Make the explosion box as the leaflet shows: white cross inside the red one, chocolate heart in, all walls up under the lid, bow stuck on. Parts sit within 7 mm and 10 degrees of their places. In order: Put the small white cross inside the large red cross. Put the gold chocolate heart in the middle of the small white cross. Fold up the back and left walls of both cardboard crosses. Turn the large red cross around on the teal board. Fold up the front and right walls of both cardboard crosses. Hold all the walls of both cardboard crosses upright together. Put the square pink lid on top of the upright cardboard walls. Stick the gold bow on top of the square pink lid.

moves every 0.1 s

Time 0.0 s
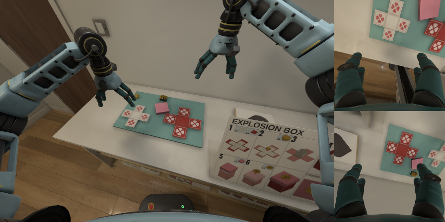C549 R549558351500600500400500500112t519434631i519566631m481566631r481434631e591530292 L450582335500600500600500500112t519566631i519434631m481434631r481566631e398554285

R500500499 L500499499
B500501497
B499504491
R500499498 B499509481
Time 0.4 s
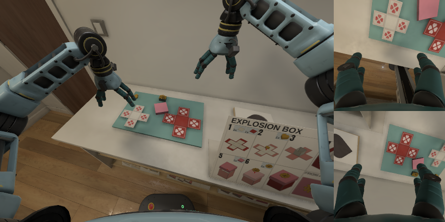C549 R549559351500600500400500500112t519434631i519566631m481566631r481434631e591530293 L450582335500600500600500500112t519566631i519434631m481434631r481566631e398554284

B498514471
L499500498 B498519461
B497523452
B497527444
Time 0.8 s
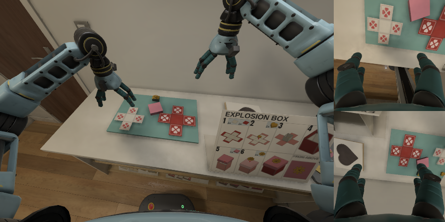C549 R549558350500600500400500500112t519434631i519566631m481566631r481434631e591530294 L450582334500600500600500500112t519566631i519434631m481434631r481566631e398554283

B497530437
B497533431
B497535426
B497538421
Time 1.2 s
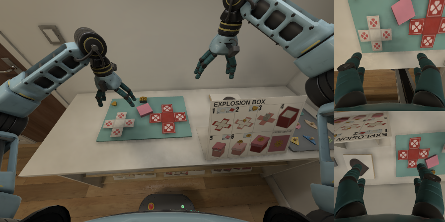C549 R549558351500600500400500500112t519434631i519566631m481566631r481434631e591530295 L450582335500600500600500500112t519566631i519434631m481434631r481566631e398554282

B497539418
B497540416
B497540416
B496540416
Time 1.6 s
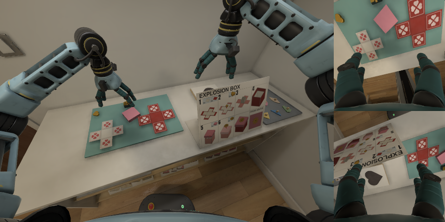C549 R549558351500600500400500500112t519434631i519566631m481566631r481434631e591530295 L450582335500600500600500500112t519566631i519434631m481434631r481566631e398554282

B496539418
B497538421
B497536425
B497533430
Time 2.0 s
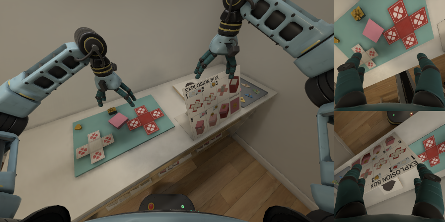C549 R549558351500600500400500500112t519434631i519566631m481566631r481434631e591530293 L450582335500600500600500500112t519566631i519434631m481434631r481566631e398554285

B497530436
B497527443
B497523451
B498519460
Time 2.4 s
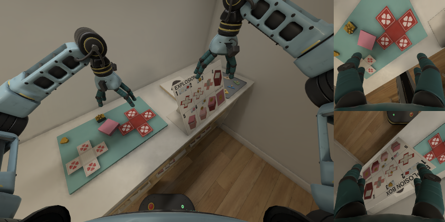C549 R549558351500600500400500500112t519434631i519566631m481566631r481434631e591530294 L450582335500600500600500500112t519566631i519434631m481434631r481566631e399554284

B498515470
B499510480
R501500499 B499505489
hold
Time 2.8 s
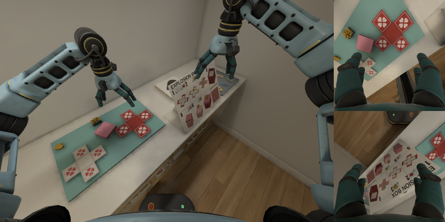C549 R549558351500600500400500500112t519434631i519566631m481566631r481434631e591530292 L450582335500600500600500500112t519566631i519434631m481434631r481566631e399554285

hold
hold
hold
R498500498500497500500t500501500i500499500m500499500r500501500 L498500497500499500500t500499500i500501500m500501500r500499500
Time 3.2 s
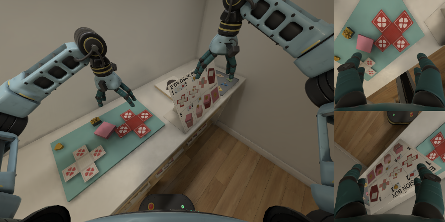C549 R549558351500600500400500500112t519434631i519566631m481566631r481434631e591530292 L450582334500600500600500500112t519566631i519434631m481434631r481566631e398554285

R492501494500482500500t500505500i500495500m500495500r500505500e498492498 L487504490500495500500t500497501i500504502m500504502r500496502e488496489
R485503490500465500500t500511500i500489500m500489500r500511500e497488497 L474508482500490500500t500491503i500514504m500514504r500486504e476492476
R480504487500452500500t500507501i500495501m500495501r500505501e496489498 L464511475500485500500t500496501i500507502m500507502r500493502e468493465
R476504485500445500500t500507501i500488502m500488502r500512502 L458513471500483500500t500487503i500520504m500520504r500480504
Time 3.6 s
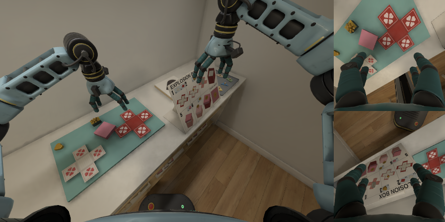C549 R545559348500600500406500465099t519443632i519558632m481558632r481442632e591528291 L442584329500600500599500511100t519560633i519443634m481443634r481557634e392552279

R475505485500443500500t500503499i500497499m500497499r500503499 L457513471500482500500t500500498i500498497m500498497r500502497
R475505486500442500500t500509499i500491499m500491499r500509499 L457514471500482500500t500501498
R476506486500442501500t500509499i500493498m500493498r500507498e494498502 L457514471499482500500t500503497i500493496m500493496r500507496
R476507486500441501500t500511500i500490499m500490499r500510499e493499503 L458514471499482500500t500499500i500500499m500500499r500500499
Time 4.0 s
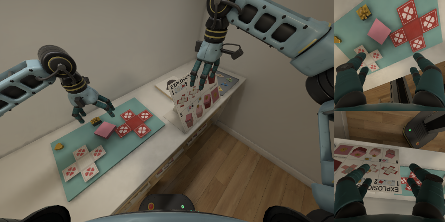C549 R537561344500600500445500417080t519452631i519549631m481549631r481451631e589528292 L429589321500600500595500530099t519558631i519442632m481443632r481558632e383552265

R476507486501441501500t500512500i500489500m500489500r500511500e494499502 L458513471499482500500t500486502i500520502m500520502r500480502
R474508487503442501500t500512500i500488500m500488500r500512500 L458513471500482500500t500496500i500504500m500504500r500496500
R473510487506442502500t500512500i500488500m500488500r500512500 L457513471500483501500i500501499m500501499r500499499
R471512488508442504500t500512500i500488500m500488500r500512500 L457513471500483501500t500500499i500501499m500501499r500499499
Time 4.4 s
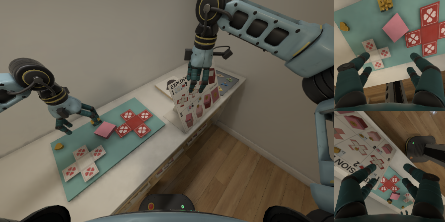C549 R529564341499600503505503400053t519467631i519536631m481536631r481464631e588528293 L416593312500600501588499548087t519553632i519449632m481449632r481551632e377552249

R471514488509442505500t500512500i500488500m500488500r500512500 L457513471499482501500t500487500i500521499m500521499r500479499
R470515489509442505500t500512500i500488500m500488500r500512500 L458513470499482500500t500497499i500502499m500502499r500498499
R470516489509443505500t500512500i500488500m500488500r500512500 L458514470499482500500t500498499i500502499m500502499r500498499
R469515490509443506500t500505500i500495500m500495500r500505500 L460513472500483500500t500504499i500491499m500491499r500509499
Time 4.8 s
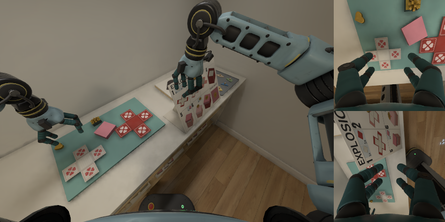C549 R519569338490599509562513423025t519481631i519522631m481522631r481478631e588532294 L402598303501600500577500564074t519547631i519457632m481457632r481543631e376549234

R470516491509443506500t500506500i500494500m500494500r500506500 L471509479500488501500
R470516492510443506500t500506500i500495500m500495500r500505500 L484504488500493501500
R471517494514444505500i500495500m500495500r500505500
R470518495519445504500t500506500i500494500m500494500r500506500 L499500498
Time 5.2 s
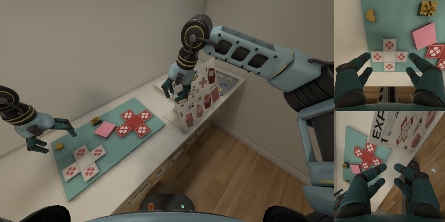C549 R509574336478597510594524474013t519488631i519517631m481517631r481483631e588537296 L396600300500600500572500570079t519548631i519452631m481452631r481548631e376547226

R469519496524447504500t500506500i500495500m500495500r500505500
R469519496527448504500t500506500i500494500m500494500r500506500e504515501
R469519497528449505500t500506500i500494500m500494500r500506500
R470520498529449505500i500494500m500494500r500506500
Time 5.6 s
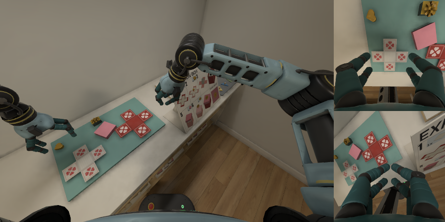C549 R498580335466591521590526535000t519495631i519511631m481511631r481489631e588542297 L396600300500600500571500570080t519548631i519452631m481452631r481548631e376547226

R470521500529449506500i500494500m500494500r500506500
R470521500530449506500i500494500m500494500r500506500
R470521501530449506500t500507496i500489495m500490495r500510495
R471519500528452506500t500514492i500480488m500481489r500519489
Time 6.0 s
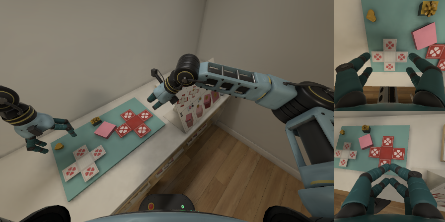C549 R489586335450583524561514578000t519495632i519508632m481506632r481494632e589550297 L396600300500600500571500570080t519548631i519452631m481452631r481548631e376547226

R479514500521465505500t500518489i500473483m500474483r500526483
Rt500526482i500461469m500463470r500537470
Rt500526482
R500501499502497501500
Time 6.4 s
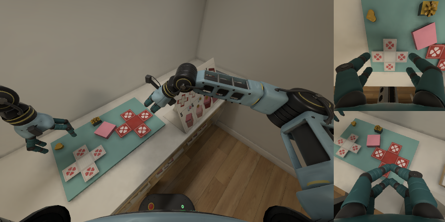C549 R483589336440577522534500594000t519498630i519507631m481505630r481495630e589555297 L396600300500600500571500570080t519548631i519452631m481452631r481548631e376547226

R501500499
hold
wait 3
R502499498 L502499498
hold
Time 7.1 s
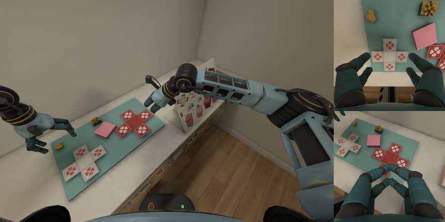C549 R483589336439576521533500594000t519498630i519507631m481505630r481495630e589555297 L396600300500600500571500570080t519548631i519452631m481452631r481548631e376547226

hold
hold
hold
R501501499 L501501499
R501507499e499505500 L501506499e500509502
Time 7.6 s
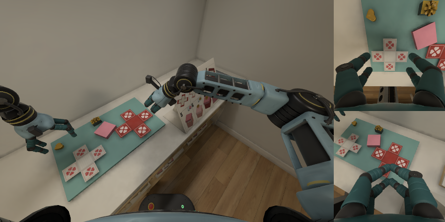C549 R484589335439576521533500594000t519498630i519507631m481505630r481495630e589555297 L397600299500600500571500570080t519548631i519452631m481452631r481548631e376547226

R501515499e499514500 L501515499e500518501
R501525499e499523500 L501524499e500526501
R501533499e500530500 L501532499e500529501
R501535499e500532500 L501535499e500531501
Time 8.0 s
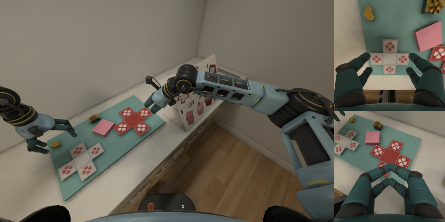C549 R484590335439576521533500594000t519498630i519507631m481505630r481495630e589553297 L397601299500600500571500570080t519548631i519452631m481452631r481548631e376546226

R501534499e500533500 L501534499e500531501
R501532499e499532500 L501532499e500532501
R501530498e499531500 L501530499e500531501
R501528499e499529500 L501528499e500530501
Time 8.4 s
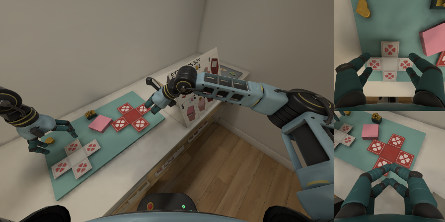C549 R484591335439576521533500594000t519498630i519507631m481505630r481495630e589554297 L396602299500600500571500570080t519548631i519452631m481452631r481548631e376547226

R501524499e499527500 L501524499e500528501
R501518499e499523501 L501517499e500526502
hold
hold
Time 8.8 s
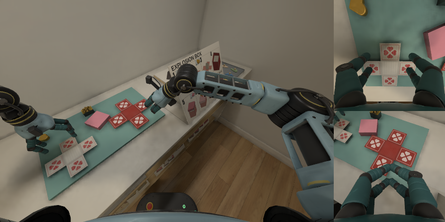C549 R484589335439576521533500594000t519498630i519507631m481505630r481495630e589554297 L397600299500600500571500570080t519548631i519452631m481452631r481548631e376547226

hold
hold
hold
L498511504t500496500i500504500m500504500r500496500
L496522507t500486500i500520499m500520499r500480499
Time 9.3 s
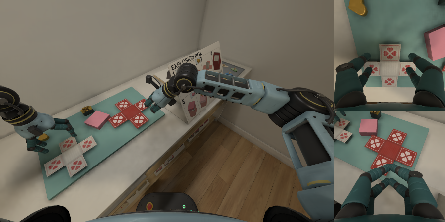C549 R484589335439576521533500594000t519498630i519507631m481505630r481495630e589554297 L396601300500600500571500570076t519546631i519454631m481454631r481546631e376548226

L496532507t500494500i500508500m500508500r500492500
L498534504t500483499i500525497m500525497r500475497
R501499499 L500528501t500504500i500493500m500493500r500507500
L501521499
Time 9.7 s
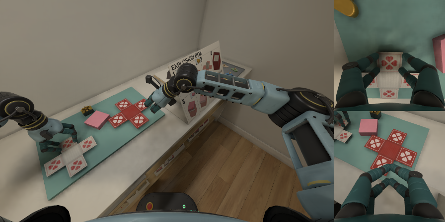C549 R484589335439576521533500594000t519498630i519507631m481505630r481495630e589554297 L395610302500600499571500570047t519534631i519471631m481471631r481529630e376548228

hold
Lr500507500
hold
Lt500501500i500497500m500497500r500503500
Lr500504500
Lt500501500i500497500
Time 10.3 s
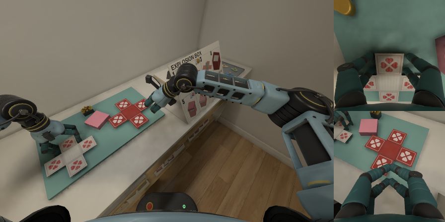C549 R484589336439576521533500594000t519498630i519507631m481505630r481495630e589554298 L395612302500600500571500570068t519543631i519458631m481458631r481541631e376548228

Lm500497500r500505500
hold
L501501499t500494500i500505500m500504500r500495500
Lt500490500i500511500m500505500r500489500
Lt500495500r500488500
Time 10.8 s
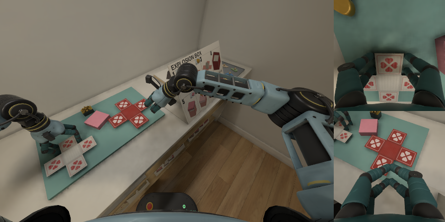C549 R484589335439576521533500594000t519498630i519507631m481505630r481495630e589554298 L395612302500600500571500570060t519537631i519461631m481460631r481539631e376548228

Lt500495500i500505500m500505500r500495500
Lt500499500i500501500m500505500r500495500
Lm500505500
Lm500505500r500499500
Lt500497500i500505500r500495500
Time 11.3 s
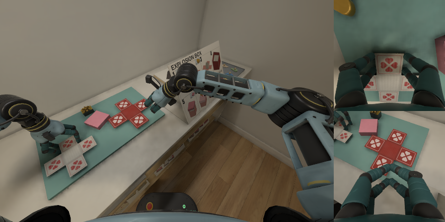C549 R484589335439576521533500594000t519498630i519507631m481505630r481495630e589554298 L395612302500600500571500570057t519536631i519463631m481463631r481536631e376548228

Lt500495499i500508499m500507499r500492499
L500501499
L500497499
L500491499t500496500m500507500
L501480499
L501469499
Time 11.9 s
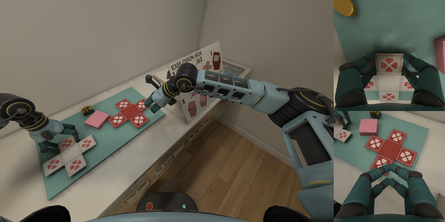C549 R484589335439576521533500594000t519498630i519507631m481505630r481495630e589554297 L395610302500600500571500570056t519536631i519464631m481463631r481536631e376548228

L501462498
L501461499
L501471499
hold
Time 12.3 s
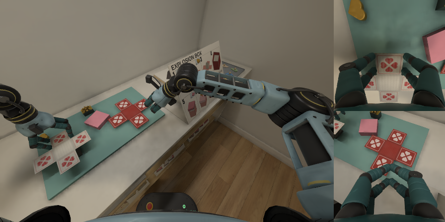C549 R484589335439576521533500594000t519498630i519507631m481505630r481495630e589554297 L395599302500600500571500570056t519536631i519464631m481464631r481536631e376548227

hold
hold
hold
hold
L515499516
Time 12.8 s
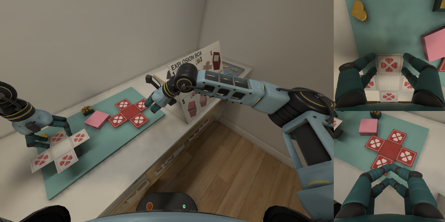C549 R484589335439576521533500594000t519498630i519507631m481505630r481495630e589554297 L395598302500600500571500570056t519536631i519464631m481464631r481536631e376548228

L530499533501500501500
L542499548
L548499554502500501500
L550498555503500501500e513512571
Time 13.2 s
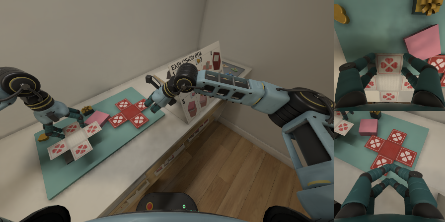C549 R484589335439577521533500594000t519498630i519507631m481505630r481495630e589554297 L405598314499600500571500570056t519536631i519464631m481464631r481536631e376551243

L550498555
L550497556503500501500
L550498556503500502500
L550498556
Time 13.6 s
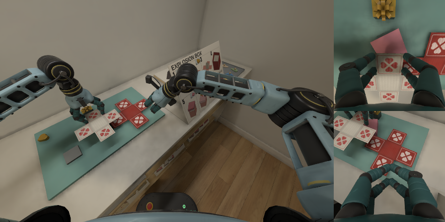C549 R484589335439576521533500594000t519498630i519507631m481505630r481495630e589554297 L420597331498600502571500570056t519536631i519464631m481464631r481536631e383555265

L550498556503500502500
L550498556503500501500
L548500554503500501500
L541509545503500501500
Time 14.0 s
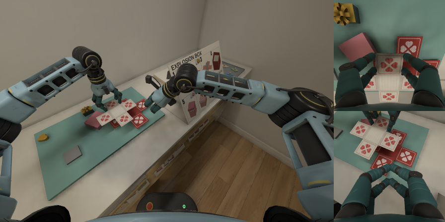C549 R484589335439577521533500594000t519498630i519507631m481505630r481495630e589554297 L435597349497600503571500570056t519536631i519464631m481464631r481536631e397556283

L531519533
L519519519
hold
hold
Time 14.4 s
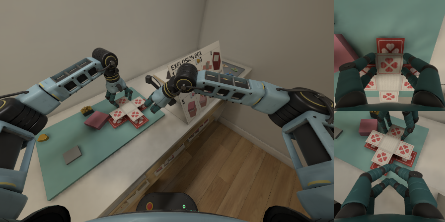C549 R484589335439576521533500594000t519498630i519507631m481505630r481495630e589554297 L443602357496600504571500570056t519536631i519464631m481464631r481536631e405557290

hold
hold
L500499499501500500500
hold
L500499499
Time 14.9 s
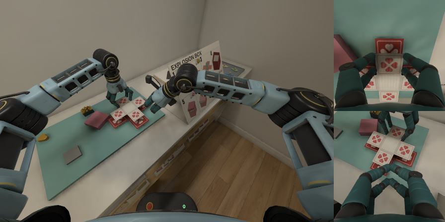C549 R484589335439576521533500594000t519498630i519507631m481505630r481495630e589554297 L443603358496600506571499570056t519536631i519464631m481464631r481536631e405557290

L500501499
L500510500500501501500
L499519501
L499521501
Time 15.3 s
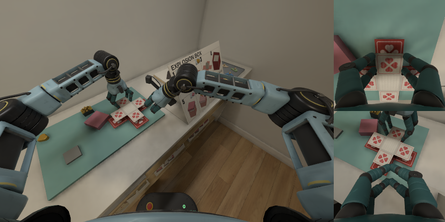C549 R484589335439576521533500594000t519498630i519507631m481505630r481495630e589554297 L443605358496600506572499569056t519536631i519464631m481464631r481536631e405558290

L500518500t500497500i500506500m500505500r500495500
L500511499501500500500t500499500i500502500m500502500r500498500
Lt500501500i500499500m500499500r500501500
Lt500503500i500497500m500497500r500503500
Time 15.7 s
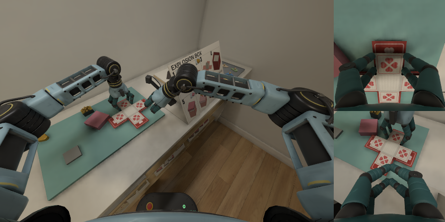C549 R484589335439576521533500594000t519498630i519507631m481505630r481495630e589554297 L442610358496600506572499569057t519536631i519463631m481463631r481536631e405560289

Lt500505500i500495500m500495500r500505500
Lt500510500i500490500m500490500r500510500
Lt500508500i500493500m500492500r500508500
Lt500505500m500495500
